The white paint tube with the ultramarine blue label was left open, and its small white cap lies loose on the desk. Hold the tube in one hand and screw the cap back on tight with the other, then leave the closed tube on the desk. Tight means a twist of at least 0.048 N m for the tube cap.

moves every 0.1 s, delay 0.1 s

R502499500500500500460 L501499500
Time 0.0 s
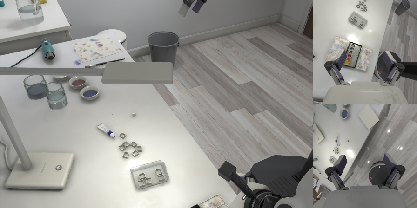C541 R526601484455589503552524582096e575520551 L534640336464568564571476566096e595539322

R496503495500500500460
R488510486501500501460
R479517475502500501464
R474523465502499500500
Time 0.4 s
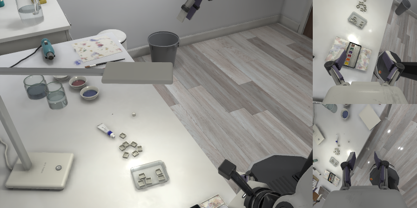C541 R523604482455589504552523582049e571510542 L534640336464568564571476566096e595539322

R471527460502499499500 L502500498
R469529459502498500500
R469529460503498500500 L502498501
R468529460503498500500
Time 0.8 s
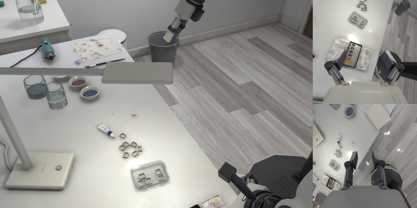C541 R511615467455589507551519584040e554494497 L534641335464568564571476566096e596539322

R467529459503499501500
R467529459503498501500
R467530459503498501500
R467529459503498501500
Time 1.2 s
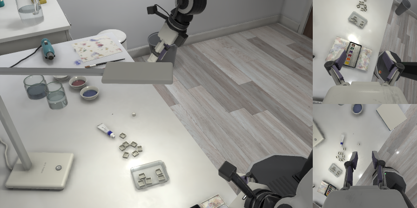C541 R498626451455589512550514585040e547503464 L534640335464568564571476566096e596539322

R466529459503499501500
R466529459503499501500
R466530459503498501500
R466529459503498501500
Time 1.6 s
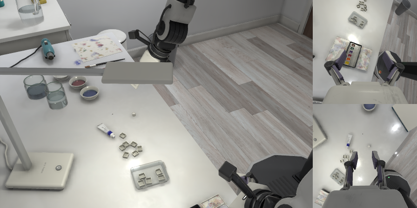C541 R484638436455588516550509586040e544519445 L534640335464568564571476566096e596539322

R468529461
R469529464502499500500
R474530473
R480531482501499501500
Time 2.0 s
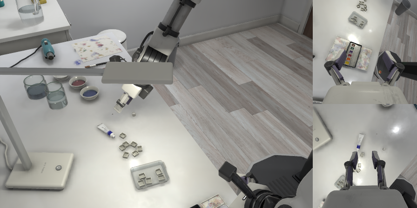C541 R471650421455587519548505587040e542540435 L534640335464568564571476566096e596539322

R486530492
R490527499
R494518503
hold
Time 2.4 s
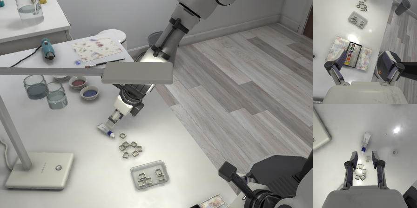C541 R466662418455587520548505588040e542558434 L534640335464568564571476566096e596539322

hold
hold
hold
hold
R502499502
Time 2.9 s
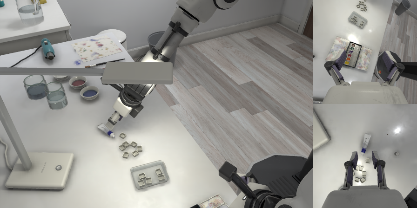C541 R465663418454587519548506588040e541561435 L534640335464568564571476566096e596539322

R503498502
hold
hold
hold
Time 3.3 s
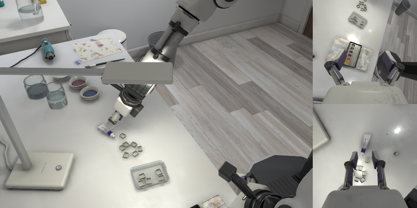C541 R465663419454587519548506588040e541560435 L534640335464568564571476566096e596539322

R498509500502499502500
R493520499503499504500
R491527500503499505500
R492524501502500504500
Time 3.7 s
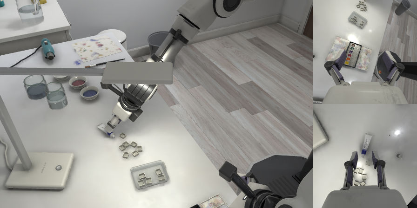C541 R463668418452585521547505588040e542567435 L534640335464568564571476566096e596539322

R495519503501500503500
R498513503
R500506503
hold
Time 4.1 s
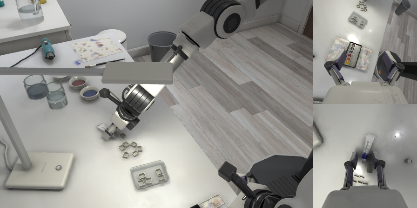C541 R461675419450583522547505588040e545582437 L534640335464568564571476566096e596539322

hold
R503499501500500500471
hold
R503498502
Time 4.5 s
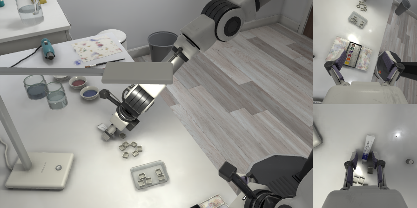C541 R460676418450583522547505588036e546585437 L534640335464568564571476566096e596539322

hold
hold
hold
R503498502500500501494
hold
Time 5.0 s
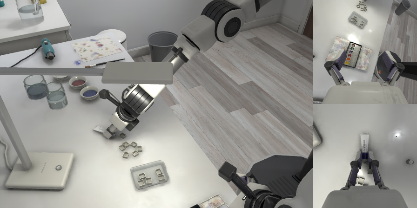C541 R460676419450583522547505588016e546586437 L534640335464568564571476566096e596539322

hold
R504497501
hold
hold
